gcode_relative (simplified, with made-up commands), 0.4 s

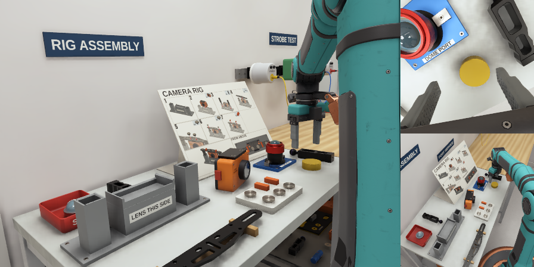R 474 -492 82, 0 0 -100, -20 -98 0, 80. Camera -36 334 323, 76 -61 -21, -63 -77 -5

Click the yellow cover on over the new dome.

G91 G1 X-5.9 Y-2.7 Z-7.3 A-0.4 B0.2 C1.7 S79.7
